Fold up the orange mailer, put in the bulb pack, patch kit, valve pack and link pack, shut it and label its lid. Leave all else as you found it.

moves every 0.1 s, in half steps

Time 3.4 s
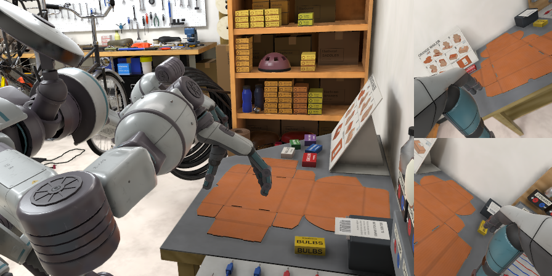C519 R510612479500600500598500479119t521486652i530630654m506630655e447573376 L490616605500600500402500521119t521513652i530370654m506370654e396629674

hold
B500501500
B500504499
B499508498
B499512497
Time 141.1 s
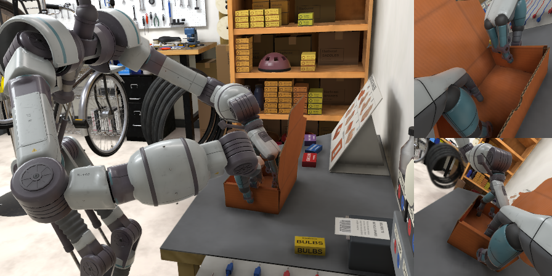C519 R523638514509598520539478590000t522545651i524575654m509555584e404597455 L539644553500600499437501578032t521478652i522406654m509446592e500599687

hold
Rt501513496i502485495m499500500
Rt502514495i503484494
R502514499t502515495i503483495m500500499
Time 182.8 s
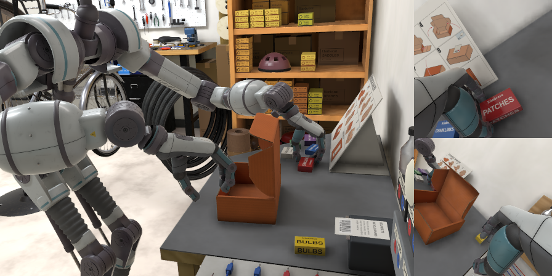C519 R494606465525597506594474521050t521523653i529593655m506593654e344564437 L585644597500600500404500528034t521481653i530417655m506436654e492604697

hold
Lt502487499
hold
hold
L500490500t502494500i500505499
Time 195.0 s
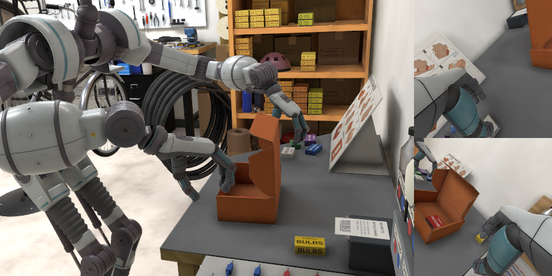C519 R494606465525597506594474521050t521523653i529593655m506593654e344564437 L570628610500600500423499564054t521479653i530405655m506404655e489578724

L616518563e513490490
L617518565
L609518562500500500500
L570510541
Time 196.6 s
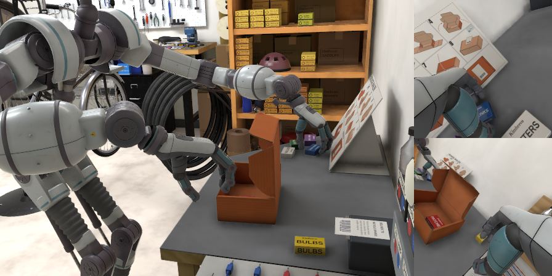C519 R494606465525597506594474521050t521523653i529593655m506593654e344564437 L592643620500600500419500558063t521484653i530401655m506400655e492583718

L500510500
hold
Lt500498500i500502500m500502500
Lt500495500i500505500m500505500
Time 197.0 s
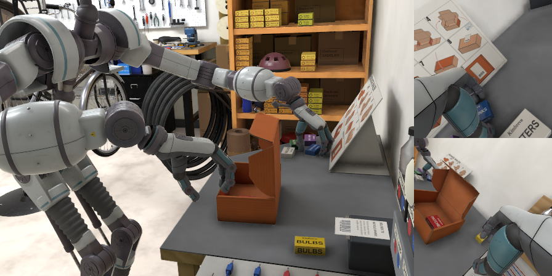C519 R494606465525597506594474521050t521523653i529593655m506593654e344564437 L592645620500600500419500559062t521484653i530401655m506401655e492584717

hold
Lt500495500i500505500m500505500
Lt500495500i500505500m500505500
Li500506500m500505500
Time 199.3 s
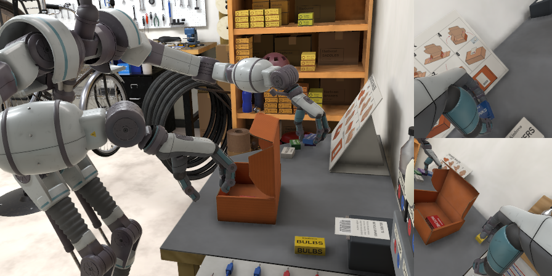C519 R494606465525597506594474521050t521523653i529593655m506593654e344564437 L588631618501600499418501557036t522473653i530417655m506416655e492579720

L398470444501490502500
L381484435501490502500
L381482435500488500500
L380482436500488500500e500516489
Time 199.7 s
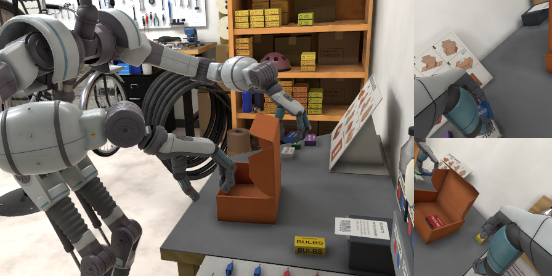C519 R494606465525597506594474521050t521523653i529593655m506593654e344564437 L567626606501600499414501551036t522473653i530417655m506416655e490581722

L380482436501488502500e506520478
L381482435501490502500e511528468
L381484434501490502500e513536456
L381486434501488502500e516542444
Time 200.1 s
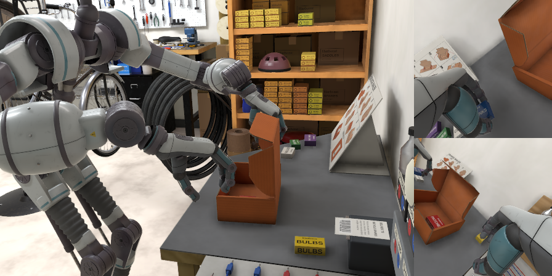C519 R494606465525597506594474521050t521523653i529593655m506593654e344564437 L543623593501600499410501544036t522473653i530417655m506416655e491586717

L383484433501488502500e522546431
L388486431503488501500e526552414
L400488422503488501500e530554393
L424490401503488501500e534554366
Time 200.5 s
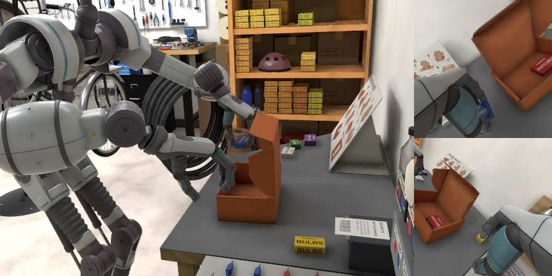C519 R494606465525597506594474521050t521523653i529593655m506593654e344564437 L522620581501600499407501537036t522473653i530417655m506416655e495596701

L445496384501488502500e534552344
L463500370501486502500e529546331
L472504367501486502500e521534332
L487504376502488499500e515520350
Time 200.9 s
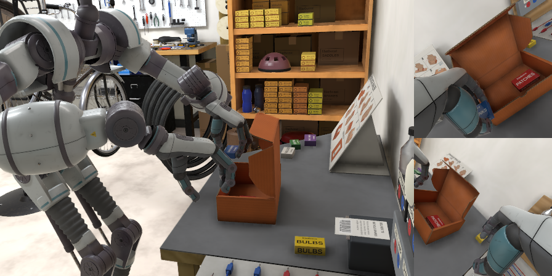C519 R494606465525597506594474521050t521523653i529593655m506593654e344564437 L511619554500600499404500527036t522473653i530417655m506416655e501605669

L507508394502490499500e508508380
L545516428e508498434
L574526459e507492480
L571548484e500502511
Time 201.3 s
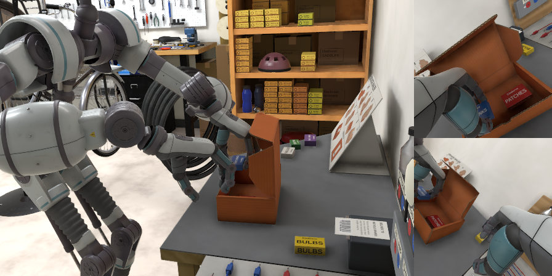C519 R494606465525597506594474521050t521523653i529593655m506593654e344564437 L516621539500600501402500522036t522473653i530417655m506416655e503606652

L549566493497500499500e488514520
L523586499e480524525
L511588500e477528524
L505574502e480524519
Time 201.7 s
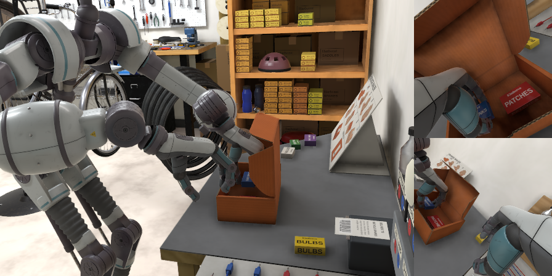C519 R494606465525597506594474521050t521523653i529593655m506593654e344564437 L525637537500600501402500522036t522473653i530417655m506416655e500609655

L503552503t500491499i499505499m500503499e484516515
L501524502t500497500i500502500m500501500
L498510501t500501500i500499500m500499500
hold
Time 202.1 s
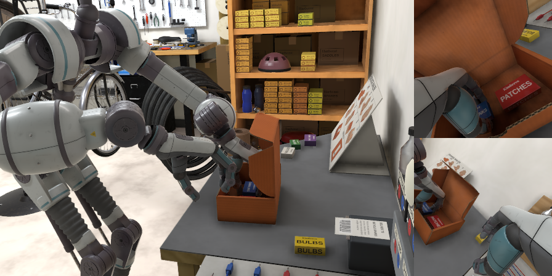C519 R494606465525597506594474521050t521523653i529593655m506593654e344564437 L525644537501600500402501522037t521474654i530416655m506416655e498611657

L500502500t500501500i500499500m500499500
Lt500501500i500499500m500499500
Lt500503500i500497500m500497500
Lt500507500i500490500m500492500
Lt500509499i500488499m500491499
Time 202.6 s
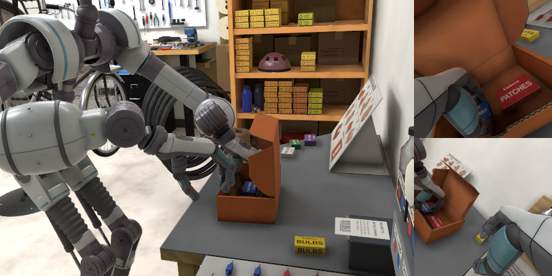C519 R494606465525597506594474521050t521523653i529593655m506593654e344564437 L525644537501600500402501522044t521476653i530412655m506412655e498611657

Li500489499
Lt500505499i500493499
Li499500500
Lt500496501i500503501
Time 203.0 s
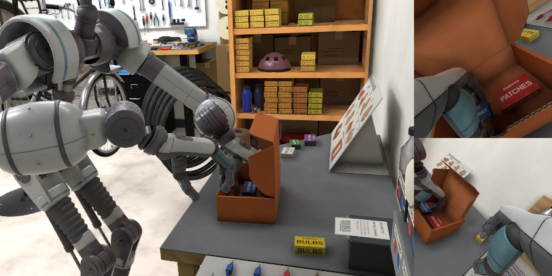C519 R494606465525597506594474521050t521523653i529593655m506593654e344564437 L525644537501600500402501522060t521484652i530401654m506405654e498611657

Lt500494500i500502500
Lt500490500i500503500m500501500
Lt501489499i500504499m500503500
Lt501491499i500504500
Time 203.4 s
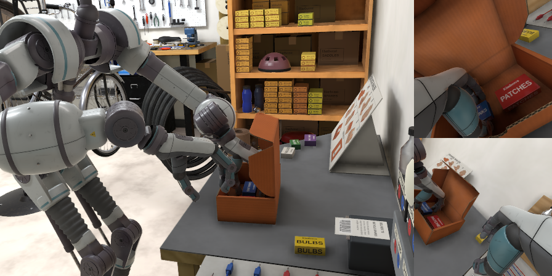C519 R494606465525597506594474521050t521523653i529593655m506593654e344564437 L525644537501600500402501522051t521477653i530405654m506406654e498611657

Lt500503501i500501501m500500501
Li500499501
hold
Lt500504500m500499500
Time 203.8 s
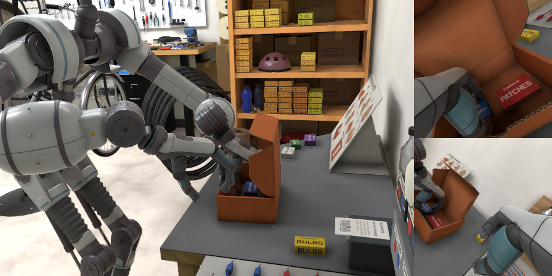C519 R494606465525597506594474521050t521523653i529593655m506593654e344564437 L525644537501600500402501522050t522477653i530406655m506406655e498611657

hold
Lt500503500
Lt500502500
L496482501t500501500
L491446504
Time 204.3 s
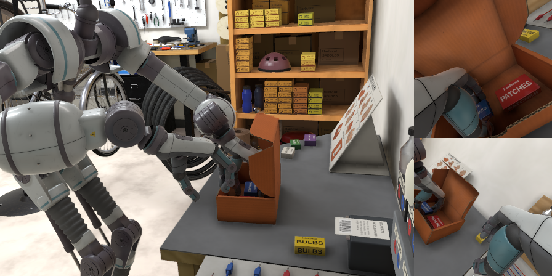C519 R494606465525597506594474521050t521523653i529593655m506593654e344564437 L525643537500600500402500522053t521479653i530406655m506406655e498611657

L484416504t500502500i500497500m500497500e521476487
L476408505t500505500i500494500m500494500e524474484
L456420513e516482487
L427434527e504496494
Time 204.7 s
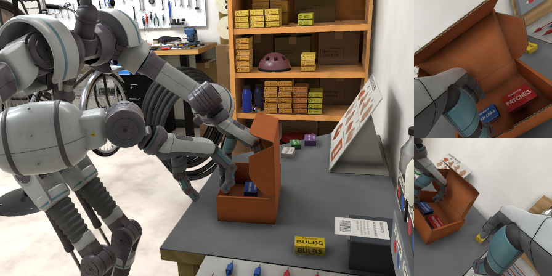C519 R494606465525597506594474521050t521523653i529593655m506593654e344564437 L520626538501600499402501522061t521483653i530401655m506401655e502607655

L427454555501498502500e496502523
L458474588501496502500e491502564
L497490616503492501500e489494601
L522502629503490501500e484486627
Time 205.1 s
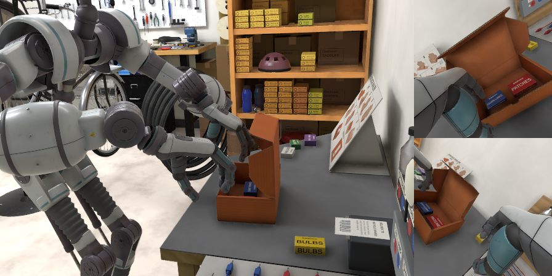C519 R494606465526596506594474521050t521523653i529593655m506593654e344564437 L510620550501600499402501520063t521484653i530400655m506400655e500607666

L536504632501490502500e480478637
L543508629501492502500e473472642
L557508620503494501500e472464634
L575512608502496499500e472454623
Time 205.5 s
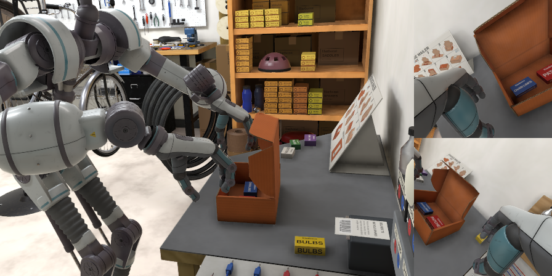C519 R494606465526596506594474521050t521523653i529593655m506593654e344564437 L517621577500600499401500514063t521484653i530400655m506400655e495602694

L591518597500496500500e471450611
L600520594e469448601
L603520590500498500500e470450587
L603520590500498500500e472452576
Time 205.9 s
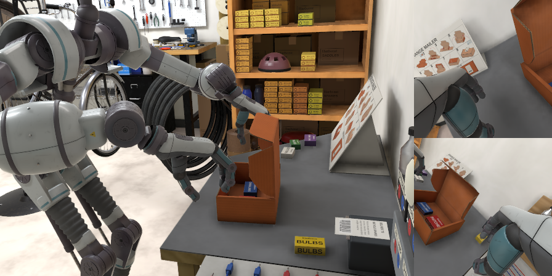C519 R494606465526596506594474521050t521523653i529593655m506593654e344564437 L538624599500600500401500512063t521484653i530400655m506400655e490591714

L603520590e473456567
L603520590499498498500e476458557
L603522590499498498500e478462548
L603520590499496498500e483466539
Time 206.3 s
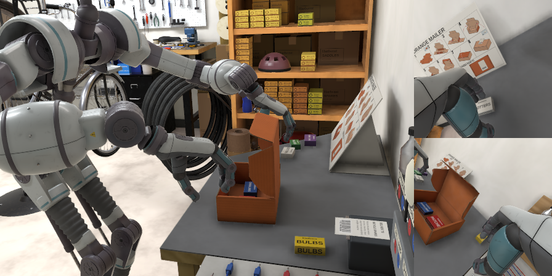C519 R494606465526597506594474521050t521523653i529593655m506593654e344564437 L559628617500600500401500511064t521484653i530400655m506400655e485583726

L603520590e487470531
L603520590e490476523
L584514570e494484513
L543508539
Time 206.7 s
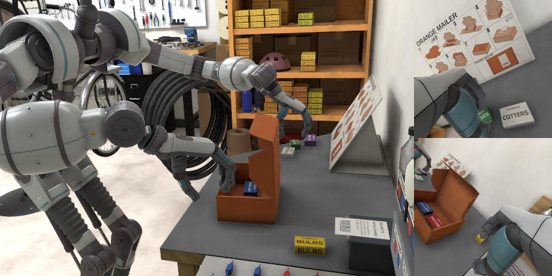C519 R494606465526597506594474521050t521523653i529593655m506593654e344564437 L578632635500600500400500510064t521484653i530400655m506400655e483578731

hold
hold
hold
hold
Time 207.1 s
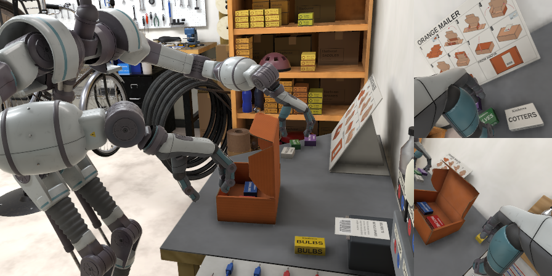C519 R494606465525597506594474521050t521523653i529593655m506593654e344564437 L580632636501600500400501510064t521484653i530400655m506400655e483578731

L502502499
L502512499500496500500t500499500m500501500
L500532500501490502500
L500546500501490502500
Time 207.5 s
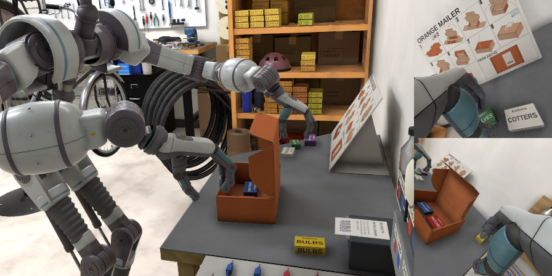C519 R494606465525597506594474521050t521523653i529593655m506593654e344564437 L580635636500600500400500507063t521484653i530400655m506400655e483579730

L500546500500492500500
L500540500
L500536500
L500528500
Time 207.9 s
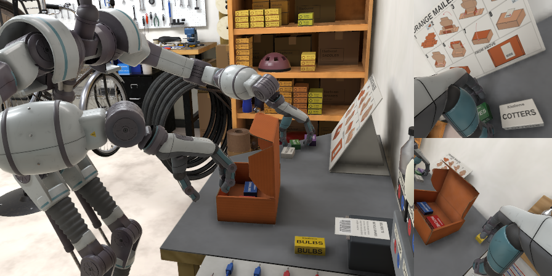C519 R494606465525597506594474521050t521523653i529593655m506593654e344564437 L580642636500600500400500503062t521483653i530400655m506401655e482583729

hold
hold
Lm500499500
Lt500497500i500504500m500504500
Lt500495500i500505500m500505500
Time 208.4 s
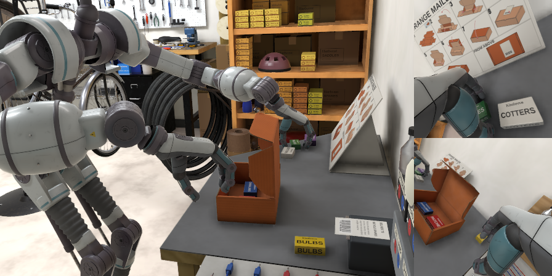C519 R494606465525597506594474521050t521523653i529593655m506593654e344564437 L580645636501600500400501503062t521483653i530401655m506401655e482584728

hold
Lt500495500i500505500m500505500
Lt500496500i500505500m500505500
Lt500496500i500506500m500505500
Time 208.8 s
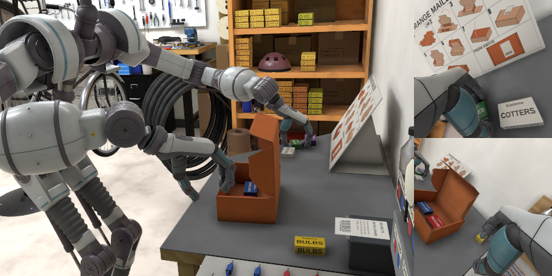C519 R494606465525597506594474521050t521523653i529593655m506593654e344564437 L580645636501600500400501503053t521479653i530403655m506408655e482584728

Lt500496500i500506500m500505500
Lt500496500i500506500m500505500
Lt500495500i500507500m500505500
Lt500495500i500507499m500505500
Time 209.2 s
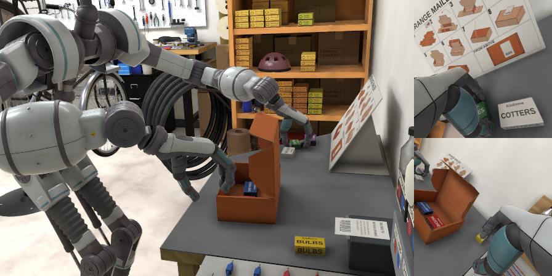C519 R494606465525597506594474521050t521523653i529593655m506593654e344564437 L580645636501600500400501503045t521476653i530407655m506414655e482584728

L498504501501500502500t500495500i500508499m500505500
Lt500495500i500508500m500505500
Lt500500499i500505500m500500499
Li500505500
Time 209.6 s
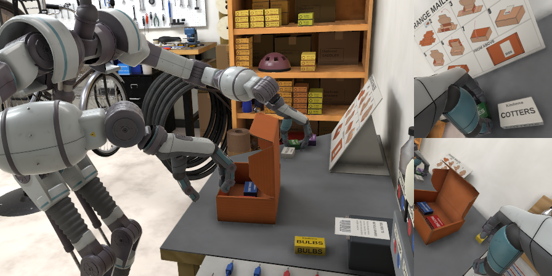C519 R494606465525597506594474521050t521523653i529593655m506593654e344564437 L580645636500600500400500503036t522473654i530415655m506418655e482584728

Lt500501500i500507500m500499500
hold
Li500508499
L498506501i500510499
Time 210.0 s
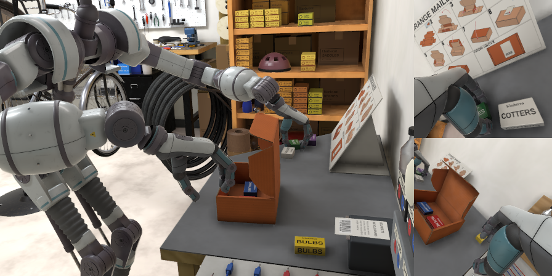C519 R494606465525597506594474521050t521523653i529593655m506593654e344564437 L580644636501600500400501503037t521474653i530418656m506416655e482584728

Lt500496500i500505499m500501500
Lt500492499i500506498m500503499
Lt501488498i500508497m500504499
Lt501488498
Li500510498m500504499
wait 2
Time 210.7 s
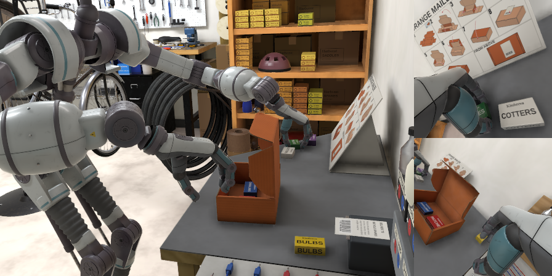C519 R494606465525597506594474521050t521523653i529593655m506593654e344564437 L580645636501600500400501503033t521472653i530419655m505418655e482584728

L497468499
L494432496e512470508
L480412482
L455430462501502502500
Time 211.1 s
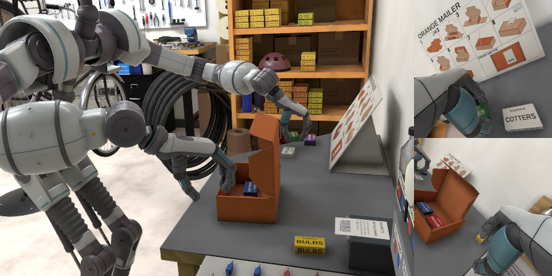C519 R494606465525597506594474521050t521523653i529593655m506593654e344564437 L579636635500600500400500503032t521472653i530420656m505419655e483580730

L426452435501504502500
L408470416500506500500
L395482404500506500500
L393484405501506502500e520530458
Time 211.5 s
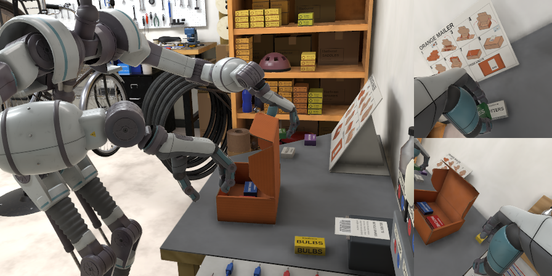C519 R494606465525597506594474521050t521523653i529593655m506593654e344564437 L564627622501600500400501506032t521472653i530420656m505419655e485583726

L395480404501506502500e525532449
L395480404501506502500e527538439
L392484403501506502500e529548428
L394482402501506502500e532548418
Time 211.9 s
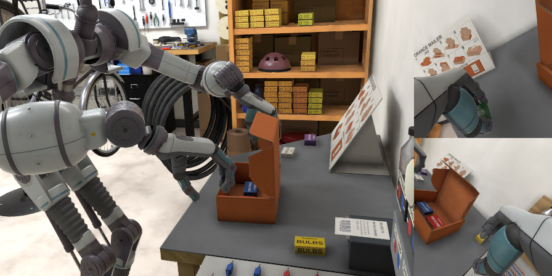C519 R494606465525597506594474521050t521523653i529593655m506593654e344564437 L540623600500600500401500510032t521472653i530420656m505419655e490590715

L394480402501506502500e532548408
L398482401501508502500e531548395
L410486394e531548380
L428490385500506500500e532546364
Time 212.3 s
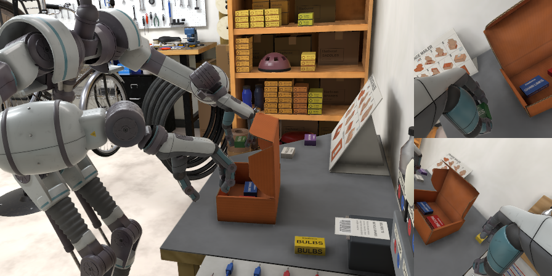C519 R494606465525597506594474521050t521523653i529593655m506593654e344564437 L520620580500600500401500514032t521472653i530420656m505419655e496600694

L446494371500506500500e529538353
L460500363501506502500e525530348
L469500359501506502500e521518347
L469502359e512512353
